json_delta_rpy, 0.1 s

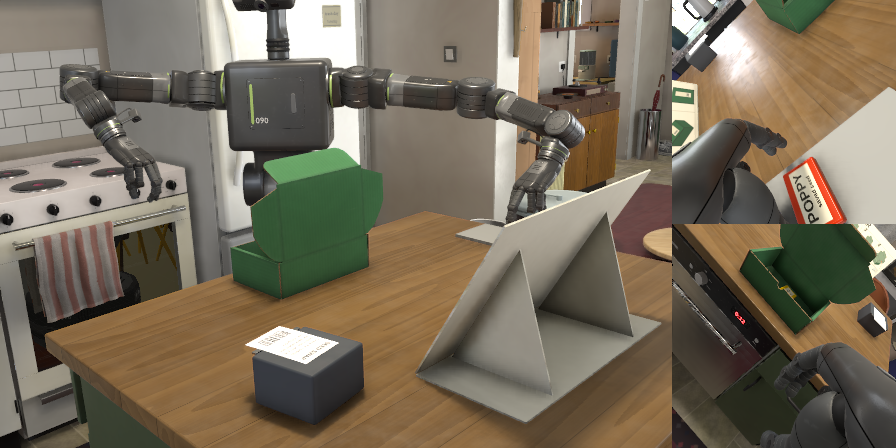R 441 -242 154, 0 0 -100, 42 91 0, 43, tips 15 18 124, 23 76 126, 6 76 125, -10 40 66, -22 39 59. L 389 642 66, 0 1 -100, -67 74 0, 94, tips 15 8 124, 24 -102 126, 7 -101 125, -10 -40 66, -22 -39 60. Base. Camera 1963 363 521, -95 -10 -28, -9 99 -4

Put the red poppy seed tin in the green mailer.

{"right": {"grip": 0.45}, "left": {"position": {"x": -2.2, "y": 1.7, "z": -8.9}}}
